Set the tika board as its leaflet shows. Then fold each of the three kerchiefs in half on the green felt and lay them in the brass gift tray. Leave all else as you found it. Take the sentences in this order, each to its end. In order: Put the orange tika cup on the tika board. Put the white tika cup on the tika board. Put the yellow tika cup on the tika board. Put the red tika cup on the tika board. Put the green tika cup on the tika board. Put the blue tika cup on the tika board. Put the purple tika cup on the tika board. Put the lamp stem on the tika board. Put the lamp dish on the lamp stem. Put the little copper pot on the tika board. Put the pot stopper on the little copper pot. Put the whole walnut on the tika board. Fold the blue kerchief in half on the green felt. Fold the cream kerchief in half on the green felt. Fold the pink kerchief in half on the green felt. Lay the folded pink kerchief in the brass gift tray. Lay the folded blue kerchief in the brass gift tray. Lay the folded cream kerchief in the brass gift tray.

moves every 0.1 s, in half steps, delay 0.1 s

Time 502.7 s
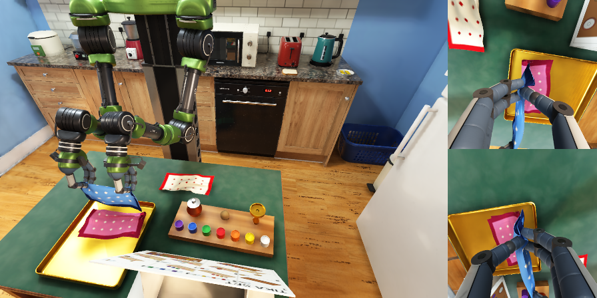C539 R378645385500600499523501597000t500496641i512506644m488506645e372639473 L418645379500600499490499401000t500504641i512494644m488493644e453639459

R489498437 L491498437496500501500
R489498437496500501500 L491500437496500501500
R489500437 L489500437
R489498437496500501500 L489498437496500501500i500516492
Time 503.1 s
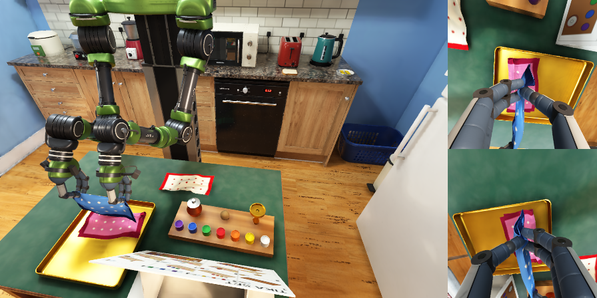C539 R376645373500600497523503597000t500496641i512506644m488506645e372635466 L416645367500600497490497401000t500504641i512494644m488493644e451635453

R489500437496500501500 L489498437
R491498437 L491498437496500501500
R491498437496500501500 L491500437496500501500
R491498437496500501500 L489500437496500501500
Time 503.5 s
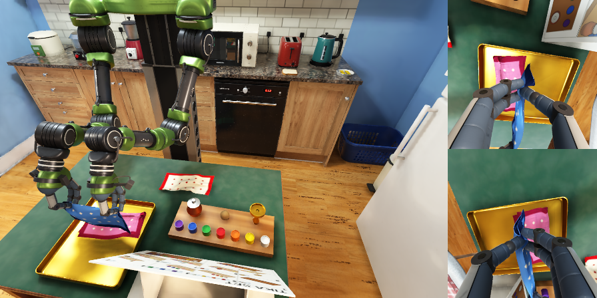C539 R375645363499600496523504597000t500496641i512506644m488506645e371631460 L414645357499600496490496401000t500504641i512494644m488493644e449631446

R489500437496500501500 L489500437496500501500
R489502437494500501500 L489500437494500501500
R489502437 L491502437
R489506437494500501500 L491506435494500501500
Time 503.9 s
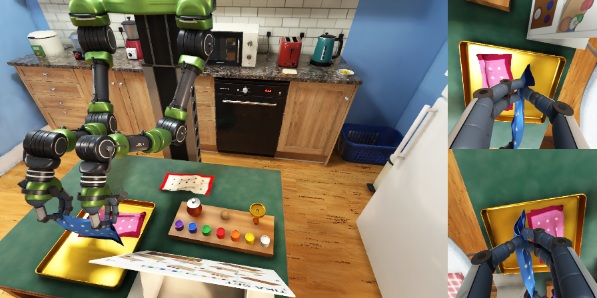C539 R373645352499600494523506597000t500496641i512506644m488506645e371625453 L412645346499600494490494401000t500504641i512494644m488493644e448625440

R489510437494500501500 L491510435494500501500
R490514441492500501500 L490514441492500501500
R491518447 L491516447492500501500
R492520455492500501500 L492518455492500501500
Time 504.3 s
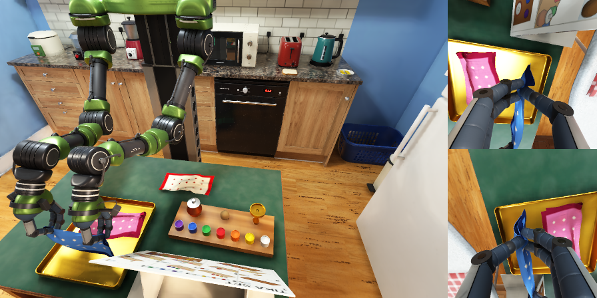C539 R371647342498600491523509597000t500496641i512506644m488506645e371619447 L411647335499600491490491401000t500504641i512494644m488493644e446620434

R493520461492500499500 L493520461492500501500
R495522470492500499500 L495522468
R496524478 L496526478494500501500
R498526490496500501500 L498528490
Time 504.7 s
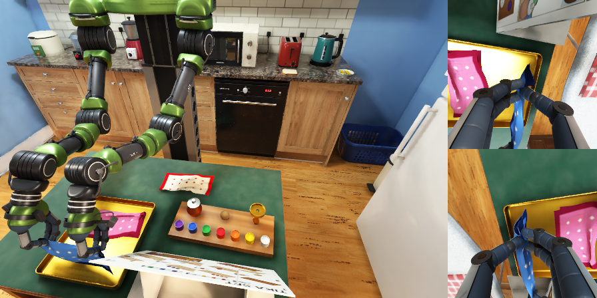C539 R370651335498599488523512597000t500496641i512506644m488506645e370616444 L410651329498599488490488401000t500504641i512494644m488493644e446616431

R500530502 L501530504
R502530514 L502530514
R504530524 L504530522
R505528528 L505528528
